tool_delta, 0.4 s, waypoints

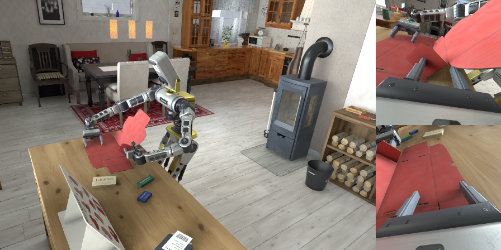R -616 948 1721, 39 46 -80, -90 0 -44, 100. L -337 909 1617, -49 15 86, 87 0 49, 62. Base. Camera 1795, 2 40 92, 100 -6 0

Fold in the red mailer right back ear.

R480498507500494500500 L503471526500501499452 B500500500
